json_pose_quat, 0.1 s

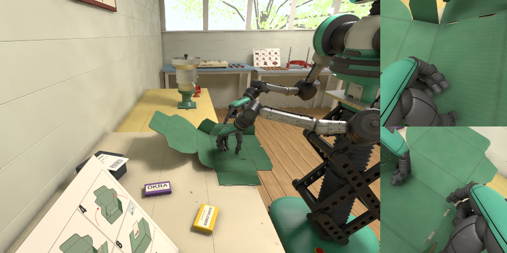R 480 -114 68, 11 29 -95, 96 21 18, 72, tips 15 -12 123, 15 106 124, 6 44 74, -10 40 66, -22 39 60. L 530 59 19, -5 5 -100, -64 77 7, 37, tips 15 -21 124, 21 -73 125, 4 -72 125, -12 -73 122, -27 -75 109. Base. Camera 703 855 470, 0 -92 -40, -100 1 -1
{"right": {"position": [0.480, -0.114, 0.068], "rotation": [0.043, -0.609, -0.778, -0.149], "gripper": 0.072, "thumb": [0.015, -0.012, 0.123], "index": [0.015, 0.106, 0.124], "middle": [0.006, 0.044, 0.074], "ring": [-0.010, 0.040, 0.066], "little": [-0.022, 0.039, 0.060]}, "left": {"position": [0.530, 0.059, 0.019], "rotation": [0.012, 0.340, -0.940, -0.033], "gripper": 0.037, "thumb": [0.015, -0.021, 0.124], "index": [0.021, -0.073, 0.125], "middle": [0.004, -0.072, 0.125], "ring": [-0.012, -0.073, 0.122], "little": [-0.027, -0.075, 0.109]}, "base": [0.000, 0.000, 0.000]}

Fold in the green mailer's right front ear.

{"right": {"position": [0.481, -0.080, 0.058], "rotation": [0.002, -0.639, -0.764, -0.090], "gripper": 0.070, "thumb": [0.017, -0.011, 0.123], "middle": [0.006, 0.043, 0.075], "ring": [-0.010, 0.041, 0.066], "little": [-0.022, 0.039, 0.061]}, "left": {"position": [0.526, 0.064, 0.006], "rotation": [0.019, 0.339, -0.939, -0.049], "gripper": 0.036, "index": [0.021, -0.071, 0.126]}}
